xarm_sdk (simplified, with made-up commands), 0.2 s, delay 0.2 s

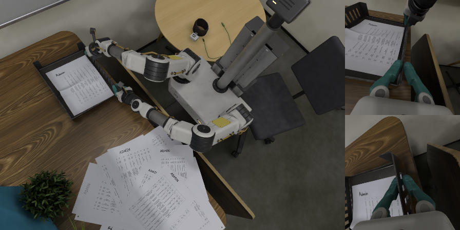R 374 -570 52, 18 -58 -80, -97 3 -24, 3. L 385 -320 72, 2 -91 -42, -99 3 -12, 2. Camera 639 105 1046, -36 -14 -92, -74 65 19
right.set_servo_cartesian([374.1, -570.2, 52.3, -163.3, -33.6, -101.1])
right.set_gripper_position(33)
left.set_servo_cartesian([385.1, -319.5, 71.9, -164.3, -63.9, -106.0])
left.set_gripper_position(26)

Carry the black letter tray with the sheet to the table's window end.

right.set_servo_cartesian([384.1, -579.4, 102.5, -162.8, -33.6, -101.8])
right.set_gripper_position(0)
left.set_servo_cartesian([394.2, -327.5, 122.4, -162.4, -64.1, -108.1])
left.set_gripper_position(0)
